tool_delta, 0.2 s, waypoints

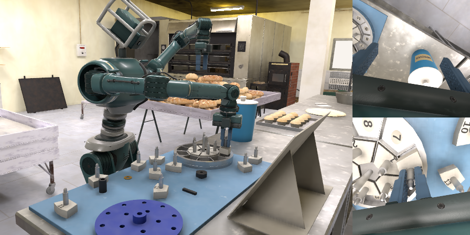R 211 346 1137, 0 100 1, 95 1 -31, 13. L 130 61 1494, 0 100 0, 36 0 93, 110. Base. Camera 436, 1 21 98, 100 -3 0

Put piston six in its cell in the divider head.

R500499505500500499487 L500500500
